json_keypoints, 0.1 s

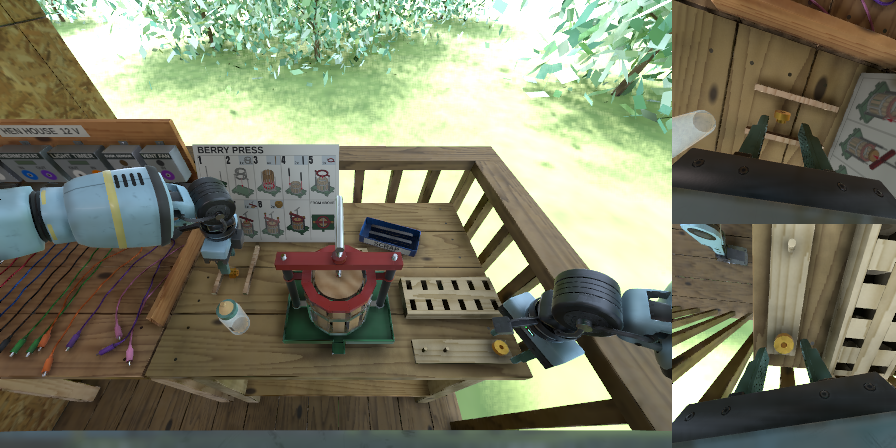R 354 -358 48, 0 0 -100, 95 32 0, 45. L 543 274 71, 0 18 -98, 100 5 1, 43. Base. Head 0 48. Camera 208 0 588, 67 0 -75, 0 -100 0
{"right": {"points": [354.1, -358.2, 167.6, 322.9, -368.0, 47.6, 384.2, -347.4, 47.5]}, "left": {"points": [543.8, 252.1, 189.0, 574.7, 275.4, 71.2, 512.2, 272.4, 70.8]}, "base": [0.0, 0.0, 0.000], "head": [-0.001, 0.843]}

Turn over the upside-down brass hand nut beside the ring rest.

{"right": {"points": [354.1, -358.1, 167.6, 322.9, -367.9, 47.7, 384.2, -347.3, 47.5]}, "left": {"points": [542.7, 283.0, 193.0, 574.5, 278.2, 73.3, 512.1, 275.1, 73.1]}}
